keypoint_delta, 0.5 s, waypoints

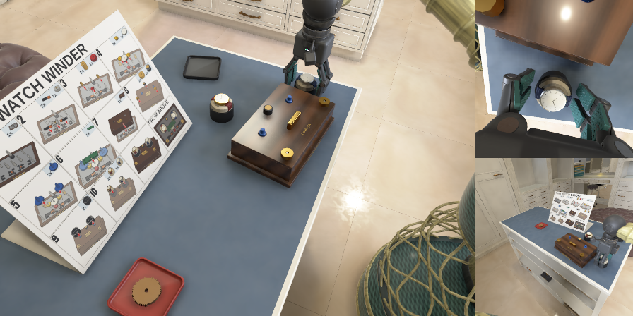R 195 621 792, 0 100 -1, -85 1 52, 76. Base. Camera 653, 2 76 65, 100 -3 0

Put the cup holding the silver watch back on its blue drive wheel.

R501510500471500516526499483 B500500500
